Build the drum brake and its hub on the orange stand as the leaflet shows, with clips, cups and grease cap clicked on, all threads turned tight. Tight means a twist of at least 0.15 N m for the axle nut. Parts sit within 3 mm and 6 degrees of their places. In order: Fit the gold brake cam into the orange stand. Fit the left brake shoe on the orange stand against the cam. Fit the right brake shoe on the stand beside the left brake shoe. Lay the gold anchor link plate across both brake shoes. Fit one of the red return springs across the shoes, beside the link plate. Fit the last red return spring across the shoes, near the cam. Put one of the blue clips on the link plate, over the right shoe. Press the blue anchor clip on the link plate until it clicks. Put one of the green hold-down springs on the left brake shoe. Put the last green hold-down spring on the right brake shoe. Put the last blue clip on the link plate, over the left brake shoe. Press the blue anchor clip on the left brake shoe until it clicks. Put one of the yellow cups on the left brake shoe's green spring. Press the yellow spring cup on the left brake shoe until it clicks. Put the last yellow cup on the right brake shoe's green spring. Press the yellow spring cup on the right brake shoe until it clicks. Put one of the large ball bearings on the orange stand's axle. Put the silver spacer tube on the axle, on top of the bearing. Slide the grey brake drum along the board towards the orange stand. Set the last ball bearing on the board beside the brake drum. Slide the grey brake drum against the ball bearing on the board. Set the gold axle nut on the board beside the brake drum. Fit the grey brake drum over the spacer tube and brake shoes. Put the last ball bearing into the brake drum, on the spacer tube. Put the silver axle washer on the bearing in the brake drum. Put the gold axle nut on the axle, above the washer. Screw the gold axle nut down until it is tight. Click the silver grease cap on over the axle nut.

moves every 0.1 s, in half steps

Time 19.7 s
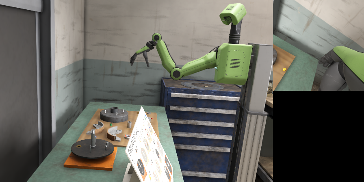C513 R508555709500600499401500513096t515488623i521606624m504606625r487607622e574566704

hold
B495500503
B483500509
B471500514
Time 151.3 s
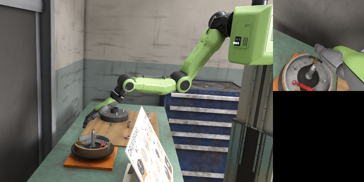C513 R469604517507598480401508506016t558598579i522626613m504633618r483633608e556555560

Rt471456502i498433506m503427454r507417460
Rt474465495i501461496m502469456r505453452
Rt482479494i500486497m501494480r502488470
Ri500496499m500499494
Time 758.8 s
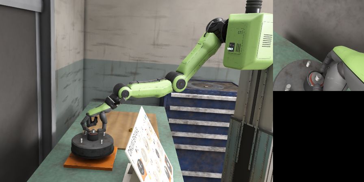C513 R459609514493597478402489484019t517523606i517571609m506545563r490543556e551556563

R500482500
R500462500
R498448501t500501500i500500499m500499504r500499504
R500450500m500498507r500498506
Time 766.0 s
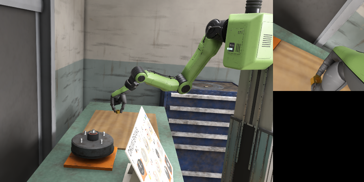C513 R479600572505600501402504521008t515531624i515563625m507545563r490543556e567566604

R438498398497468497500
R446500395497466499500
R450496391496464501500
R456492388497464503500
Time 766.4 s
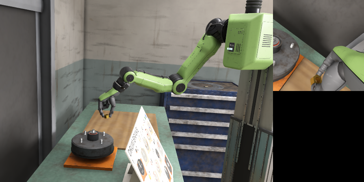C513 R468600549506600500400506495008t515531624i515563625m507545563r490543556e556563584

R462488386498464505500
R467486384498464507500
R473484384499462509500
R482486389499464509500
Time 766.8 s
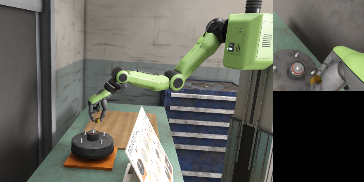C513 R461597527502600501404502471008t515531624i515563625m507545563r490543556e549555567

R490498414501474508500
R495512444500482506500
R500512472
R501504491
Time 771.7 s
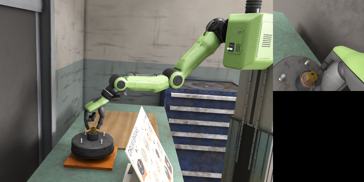C513 R458603517497600501409497459016t515526625i514569625m507544574r490540566e546550560

R502500450500490500500
R530500456498490501500
R544498485498494501500
R530500521500502500500t504506499
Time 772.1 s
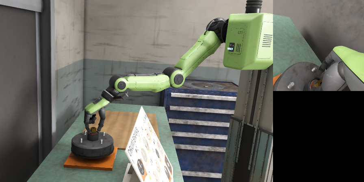C513 R461602510496600501411497454016t514524625i515568626m507544574r490540566e548551557

R500502549500510500500t501502500
R470500544500512500500
R456504519502506499500t499499500
R470500479500498500500i499496499
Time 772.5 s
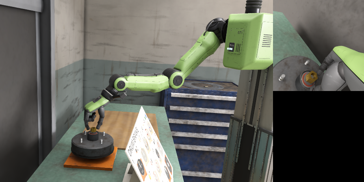C513 R457603517496600501409497459015t515526625i515568626m507544574r490540566e546550560

R504498449500490500500i500499500
R530498456500488500500
R544498485t506505500
R530500521500502500500t504506500
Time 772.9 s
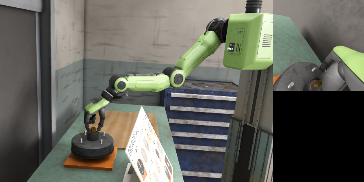C513 R461602510496600501412497453016t514524625i515568626m507544574r490540566e548551557

R500502549500510500500t501502500
R470500544500512500500
R456504519
R471500481500498500500i499496499
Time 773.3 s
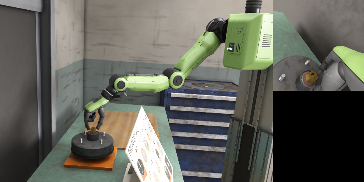C513 R457603517497600501409497459014t515527625i516568626m507544574r490540566e546550560

R502498450500490500500t500499500
R529498454498490501500i500500499
R543498483498494501500i500501500
R530500521500502500500t504506499
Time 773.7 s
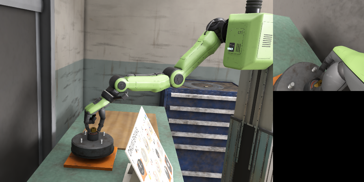C513 R460603509496600500411497454017t514523625i515567625m507544574r490540566e548551557

R498502550500510500500t501502499
R481502540500510500500
R483504505502502499500t499499500i500495499
R492500480500496500500i500494499
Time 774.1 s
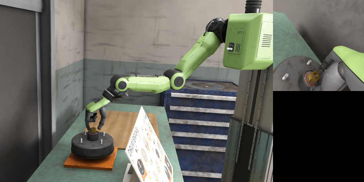C513 R460603515497600501409497458015t516526624i515570626m507544574r490540566e548552560

hold
Ri500499500
Ri500501500
hold
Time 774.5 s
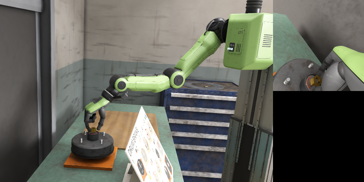C513 R459603513496600501410497457015t515525624i515567625m507544574r490540566e547551559

hold
hold
R500500496
hold
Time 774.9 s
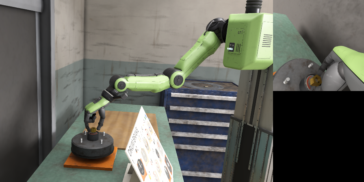C513 R459603513496600501410497457015t515525624i515568625m507544574r490540566e547551559

hold
hold
R518500491500496500500
R530500488
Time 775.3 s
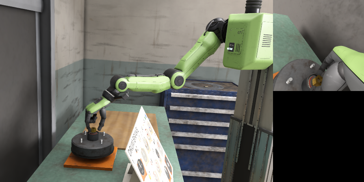C513 R461603512496600500411497455016t515525624i515569625m507544574r490540566e548551558

R510500515500502500500
R482500542502510499500
R461502532
R460502501i500494499
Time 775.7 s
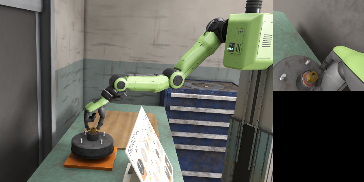C513 R457603516496600501409497459016t515525624i515569625m507544574r490540566e547551560

R486498465498494501500i500498500
R517498446498488501500
R539498468
R539498502t506507500
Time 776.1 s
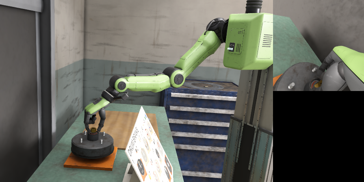C513 R461603509496600500411497454017t514524624i515568625m507544574r490540566e547549556

R514502540502506499500t502503500
R483502554502512499500
R463502532
R461502498
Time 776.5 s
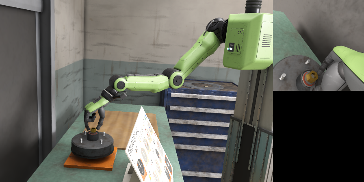C513 R457603516497600501409498459015t516526624i515568626m507544574r490540566e547551560

R485498463498494501500
R518500448498490501500
R539498468498492501500
R539498500
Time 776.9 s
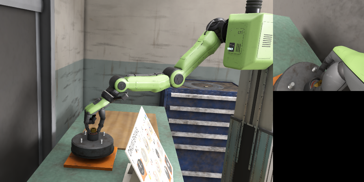C513 R460603509496600500411497454017t514524625i515568626m507544574r490540566e547549557

R515502537502506499500
R484502552502512499500
R462502534502510499500
R461502500500502500500
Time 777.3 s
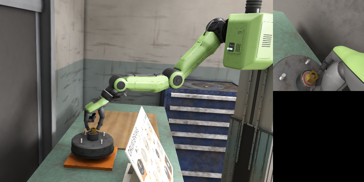C513 R457603517497600501409498459015t515526624i515568626m507544574r490540566e547551560

R485496463498494501500
R517498446498488501500
R538498466
R539500500
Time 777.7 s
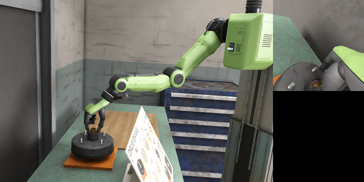C513 R461603509496600500411497454016t515525625i515568626m507544574r490540566e547549556

R515502537502506499500
R485500553502512499500
R462502534
R461502498i500495499
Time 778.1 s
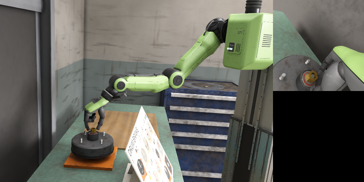C513 R457604516496600501409497459015t515526624i515568626m507544574r490540566e547551560

R486498460498494501500
R517500446498488501500
R539500468
R539498502
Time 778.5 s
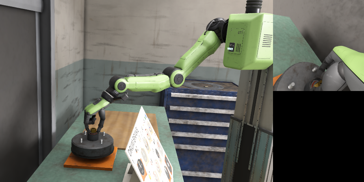C513 R461603509496600500411497454016t515525625i515567625m507544574r490540566e547549556

R515502539502506499500
R483500554502512499500
R461502532502510499500
R461502498500502500500
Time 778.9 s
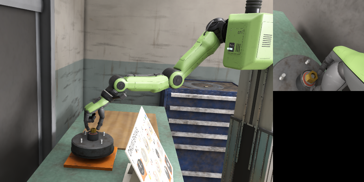C513 R457604516497600501409497459015t515526624i515568625m507544574r490540566e547551560

R487498462498494501500
R520500447500488500500
R539498468
R539498500498498501500
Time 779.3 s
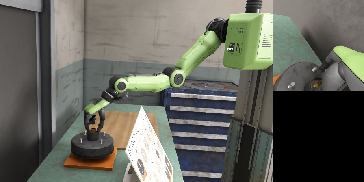C513 R461603510496600501411497454016t515525625i515568625m507544574r490540566e546549556

R515502537500506500500
R486500551500512500500
R480502525502506499500
R489502487502498499500
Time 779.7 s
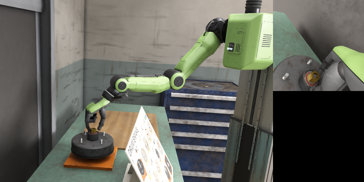C513 R460604516496600501409497458016t515526624i515570626m507544574r490540566e548552560

R496498478500496500500i500496500
R500498489i500498500
Ri499500500
Ri500501500
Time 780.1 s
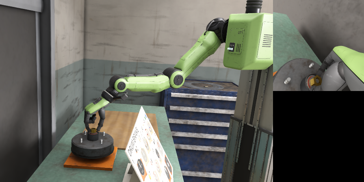C513 R459603513496600501410497456014t515526624i515567625m507544574r490540566e547550559

hold
hold
R517500489500496500500
R529500486
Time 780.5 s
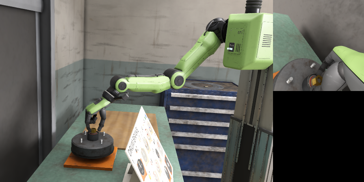C513 R461604512496600501411497455015t515526624i515569626m507544574r490540566e548551558

R510500515500502500500
R485500543502510499500
R479502523502506499500
R487502488500498500500i500493499
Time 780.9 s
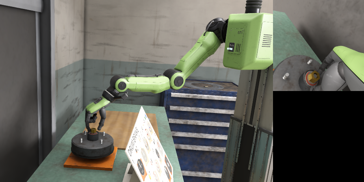C513 R460604515497600501410498457016t515526624i515570626m507544574r490540566e548552560

R496498478i500495499
Ri500498499
R501498497500500500500i500501500
hold
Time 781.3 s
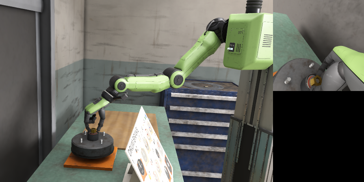C513 R459603513497600501410497456014t515526624i515567625m507544574r490540566e547550559

R498500501
hold
Rt499508500i500492500
Rt500504499i500497499
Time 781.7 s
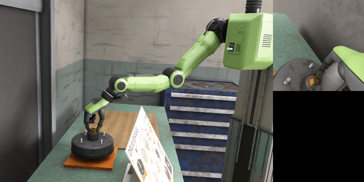C513 R459604513497600501410497456012t515528624i515566626m507544574r490540566e547550558

Rt501516495i502485495m500500498r500500498
R501500502t503527489i504475489m500500497r500500497
Rt504535484i506467484m500500497r500500497
Rm500500497r500500497
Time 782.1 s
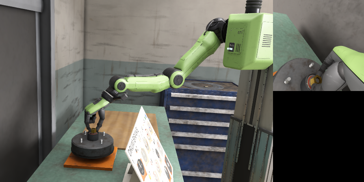C513 R459604513497600501410497456006t515532623i515562624m507544571r490541563e547550558

R499498503492512497500m500500497r500500497
R497498503480534488500m500500497r500500497
R498498505468548485500m500500497r500501497
R498500507463552489500
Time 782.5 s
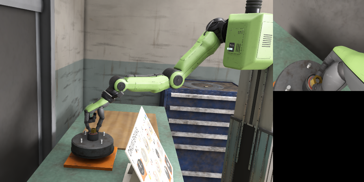C513 R459604513503599484402500482006t513532623i517562624m507544567r490541559e547551560

R502500510457554495500t507534484m500500497r500501497
R503502512451554500500
R504502509460542501500m500500497r500501498
R502500506481520501500
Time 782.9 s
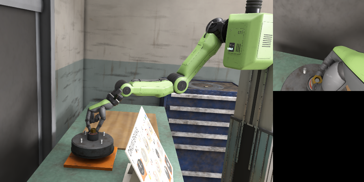C513 R459604514493589456401500515006t513532623i517562625m507544564r490542556e553558565

hold
Rt508534484m500501499r500501500
hold
Rt504518494i502483494
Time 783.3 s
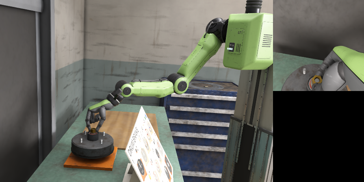C513 R459604514493589455401500516007t514532624i517562625m507545562r490543556e554558565

R500498500500500500500t499500500i500499500m500499501r500499500
Rt499499500i500501500
Rt499498500i500503500
Rt500498500i500503500
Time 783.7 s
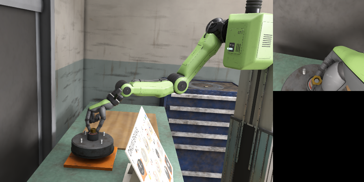C513 R459604514493589455401500516011t513529624i517565625m507544563r490542556e553558565

Rt500494500i500505500m500500502r500499502
Rt501495500i499503500m500500506r500499505
Rm500499507r500499505
R500500496513486501500i499501500m499500506r500499506
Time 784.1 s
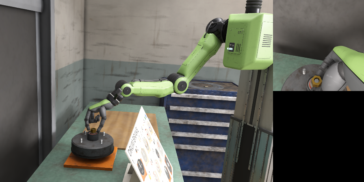C513 R459604514493590456401500515017t514524624i516568625m507543570r490541561e553558565

R499498492536462499500t501500500m499500505r500499505
R496496489549446500500m500500502
R496496489549440504500m500500502r500500502
R501498491544440508500
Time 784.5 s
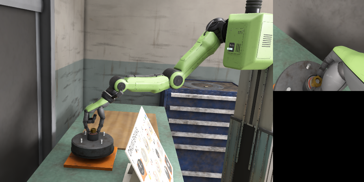C513 R459604513502599489403499475018t515524624i515570625m506543573r490540565e547551560

R502498495542440514500r500500501
R503498497537440518500
R506500493535440523500
R508502493534440527500
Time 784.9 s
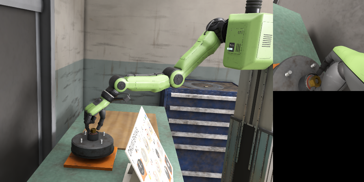C513 R459603513486598515424499435018t515524624i515570625m506543574r490540566e547550557

R509504496534440532500
R507502497526454528500t500508500i500493500
R504502500512478515500t500511500i500490500
R500500500t500511500i500489500
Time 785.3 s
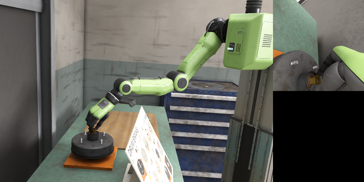C513 R460604513466591523444500417008t515530625i515564626m506543574r490540566e551554558

Rt501506498i501494498r500500499
Rt502519493i503481492m500500498r500500497
Rt504532485i506470485m500500497
R498498501493514492500t504534484i506469484m500500497r500500497
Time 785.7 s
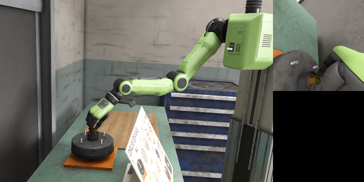C513 R460604513467592523443500418006t515531624i515562625m506543572r490540563e551554558

R494496502478538476500t504536483i506467483m500500497r500500497
R493496503470554469500m500500497
R493498503467560470500i506467483m500500497r500500497
R493498505464560475500t507535483m500500497
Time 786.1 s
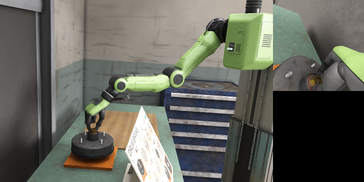C513 R459604513494599508416499446006t510532624i516561625m506543568r490540560e546549557

R495498509464560480500t510535483m500500497r500501497
R495498510462560485500
R498500512457560489500t514535483m500500497r500501498
R501502513452562493500
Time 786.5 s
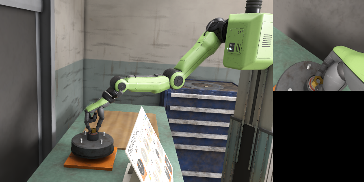C513 R459604513502598478401499489005t506533623i516561625m506543564r490541557e548552560

R501504514447562497500
R501504514457546500500t519534484m500501499r500501499
R502502510477522502500
R499502509
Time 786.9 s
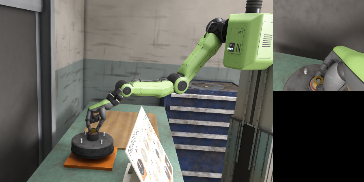C513 R459603513493589455401500515004t505534622i517562625m506544563r490542556e553558564

Rt521533484m500501500r500501500
hold
Rt513517495i502482494
Rt499500500i500499500m500499500r500499500
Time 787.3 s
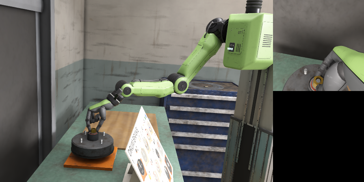C513 R460603513493589455401500515005t505534622i517563626m506545563r490543556e554558565

Rt500499500i500501500
Rt499498500i499502500
Rt500497499i500503499
Rt503493500i499505499m500500503r500499502
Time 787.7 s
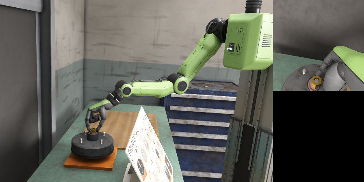C513 R459604514493589455401500516010t504530622i517566625m506544563r490542556e554558565

R501500497t507493502i499506500m500500506r500499505
Rt508495502i499502500m500499507r500499507
R500500496513488499500t506498501i499500500m500500506
R497498493536464499500t504500501i499499500m500500505r500499505
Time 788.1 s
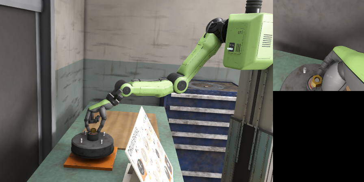C513 R459604514494591458401499512018t512524624i516570625m506543571r490541563e553558564

R496494491549446500500
R498496490548442502500
R501498491544442508500m500500501
R502498493539442512500
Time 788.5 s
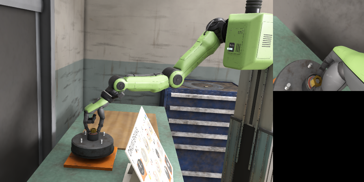C513 R459604513501600496406500465017t514524625i515570625m507543574r490540566e546550559

R501498497529456512500t500509500i500492500
R502500499513478506500t501512500i501488500
Rt501506500i501493500
Rt501510497i501491497m500500499r500500499
